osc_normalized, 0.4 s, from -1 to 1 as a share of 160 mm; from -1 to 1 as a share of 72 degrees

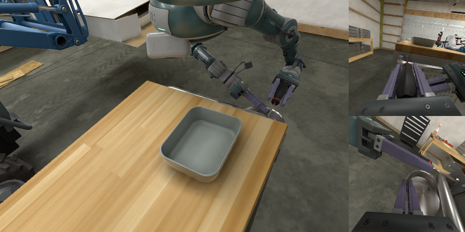R -100 270 843, -28 82 -50, 80 49 35, 5. L -103 302 905, 92 40 1, 38 -89 26, 34. Camera 419 609 1395, -30 -66 -69, -84 53 -14

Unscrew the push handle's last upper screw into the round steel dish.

[0.000, 0.000, 0.000, 0.000, 0.000, 0.000, 0.99, 0.041, 0.014, -0.004, -0.004, -0.002, 0.004, 1.00]
